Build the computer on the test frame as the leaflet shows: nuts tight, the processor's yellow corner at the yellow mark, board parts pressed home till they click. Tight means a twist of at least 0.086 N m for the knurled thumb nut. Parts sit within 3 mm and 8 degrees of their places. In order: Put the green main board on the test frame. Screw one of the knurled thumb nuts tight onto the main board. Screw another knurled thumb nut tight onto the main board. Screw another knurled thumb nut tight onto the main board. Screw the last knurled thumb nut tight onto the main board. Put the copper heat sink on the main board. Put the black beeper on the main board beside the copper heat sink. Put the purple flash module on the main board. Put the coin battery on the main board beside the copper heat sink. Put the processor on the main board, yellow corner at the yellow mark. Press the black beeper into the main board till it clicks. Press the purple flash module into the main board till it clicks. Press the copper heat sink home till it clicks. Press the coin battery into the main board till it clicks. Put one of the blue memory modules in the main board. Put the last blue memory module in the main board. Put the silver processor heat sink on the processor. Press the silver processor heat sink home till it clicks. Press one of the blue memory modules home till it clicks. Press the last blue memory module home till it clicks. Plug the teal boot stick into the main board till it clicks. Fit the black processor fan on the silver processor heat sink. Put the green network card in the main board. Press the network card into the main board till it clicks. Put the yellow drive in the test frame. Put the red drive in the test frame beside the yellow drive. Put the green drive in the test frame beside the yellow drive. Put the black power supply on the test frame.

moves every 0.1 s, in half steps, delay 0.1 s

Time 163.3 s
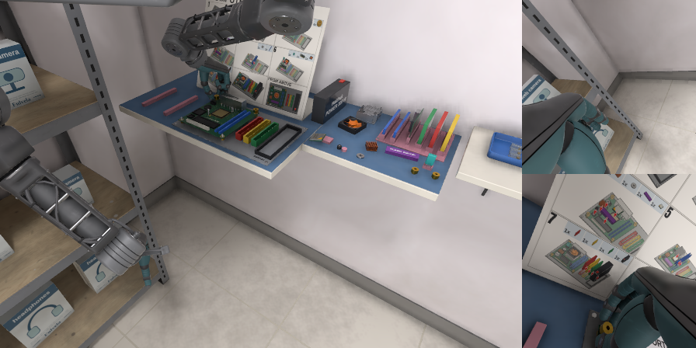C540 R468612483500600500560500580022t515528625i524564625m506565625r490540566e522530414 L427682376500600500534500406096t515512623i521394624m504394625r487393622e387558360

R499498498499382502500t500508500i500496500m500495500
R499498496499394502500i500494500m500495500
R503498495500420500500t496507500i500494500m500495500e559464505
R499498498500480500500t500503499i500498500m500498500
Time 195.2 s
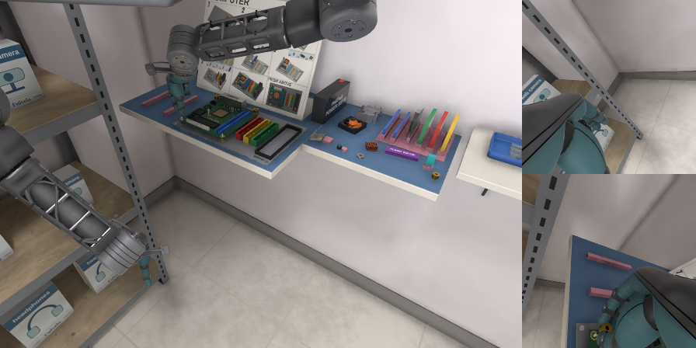C540 R446608452500600500458501591006t515535624i523556625m506557625r489543555e541532407 L427682376500600500534500406096t515512623i521394624m504394625r487393622e387558360

hold
hold
R503506497
R503512495501500502500
R503518497
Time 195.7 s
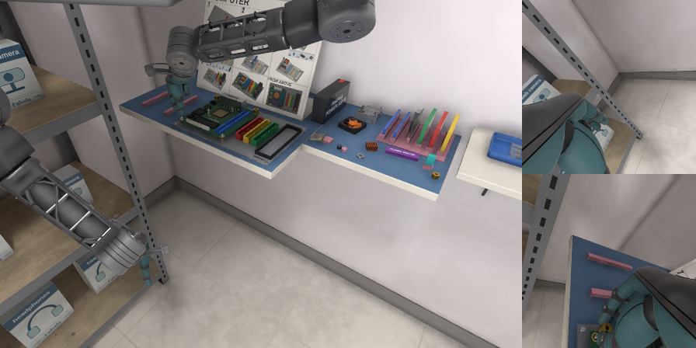C540 R446608452500600500458500591006t515535624i523556625m506557625r489543555e541533406 L427682376500600500534500406096t515512623i521394624m504394625r487393622e387558360

R501518498
hold
R500506500
hold
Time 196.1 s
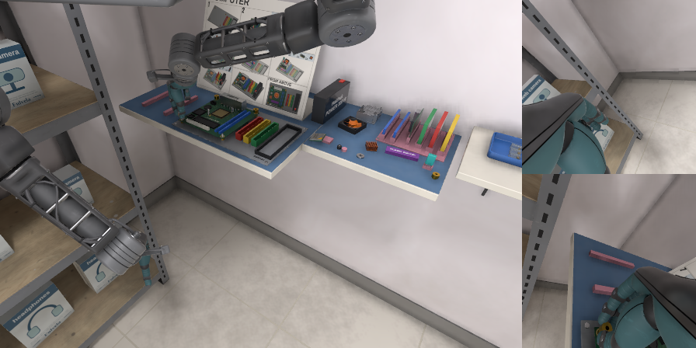C540 R446611451499600501458499591006t515535624i523556625m506557625r489543555e541534405 L427682376500600500534500406096t515512623i521394624m504394625r487393622e387558360

hold
R500502500498516499500
R500504500499536498500e476520490
R500504500501554498500
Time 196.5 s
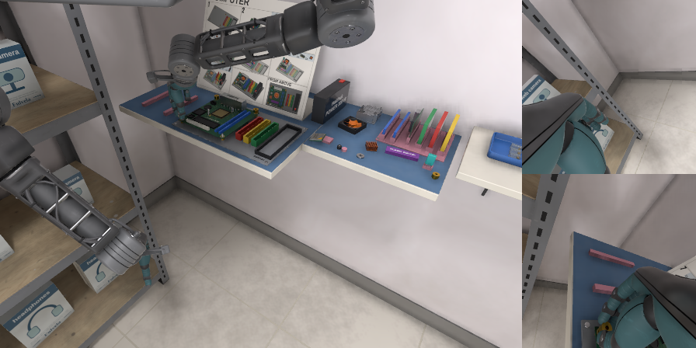C540 R446611452499600500465500594006t516535624i524557625m506557625r489543555e538536404 L427682376500600500534500406096t515512623i521394624m504394625r487393622e387558360

R502504501500562500500
R502504501500566500500e447532480
R502502501500566500500
R502502501501560498500
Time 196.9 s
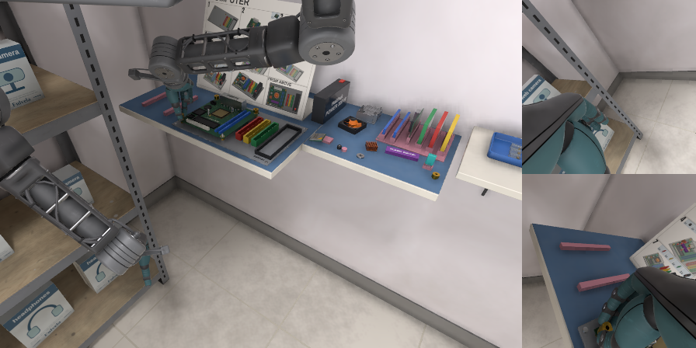C540 R446611452499600500508500600006t515535624i523556625m506557625r489543555e529542400 L427682376500600500534500406096t515512623i521394624m504394625r487393622e387558360

R502502499499548498500
R502500499501528498500
R502498499t500515495i499493498
R502496499500502500500
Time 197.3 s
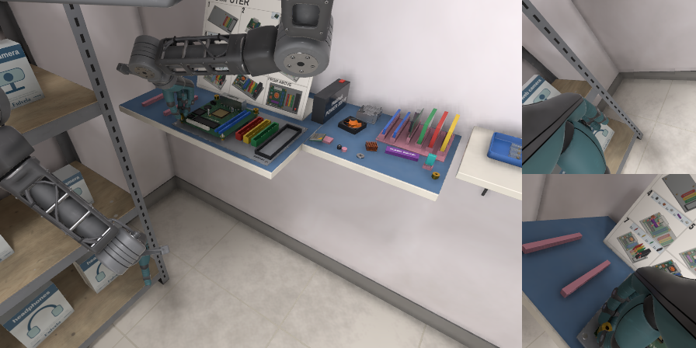C540 R446611452500600500535500594006t515535624i524557625m506557625r489543555e522545398 L427682376500600500534500406096t515512623i521394624m504394625r487393622e387558360

R502494501
hold
hold
R502496501500496500500t500507498i499496499m500496499
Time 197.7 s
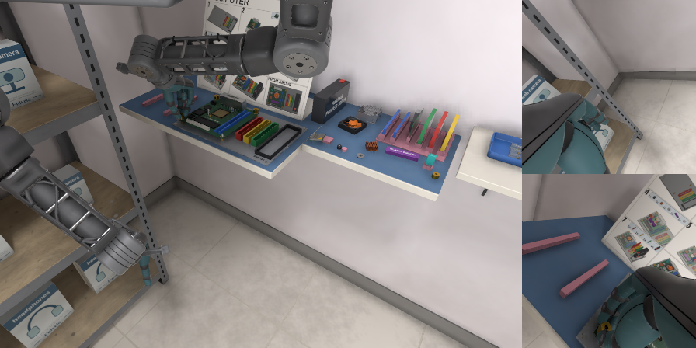C540 R446611452500600500536500593006t515536624i524557625m506557625r489543555e522545398 L427682376500600500534500406096t515512623i521394624m504394625r487393622e387558360

R500498500500488500500t500499500i500499500m500499500
R500498500500470500500t500498500i500502500m500502500e527486513
R500500500500450500500t500496500i500504500m500504500
R500500500500422500500i500504499m500504499
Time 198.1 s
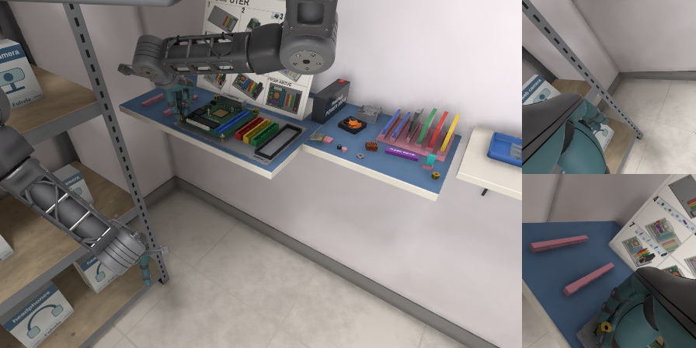C540 R446611452500600500516500599011t516533624i525559626m507559625r489543555e528543400 L427682376500600500534500406096t515512623i521394624m504394625r487393622e387558360

R498500499500402500500t499500501i499499500m500499500r501497511e578452533
R500500500500406500500t500511498i498493499m499493498r501497510
R501500502499430502500t502521493i497488497m499488496r500499505
R498500499499484502500t503527488i497486494m499487493r500501497
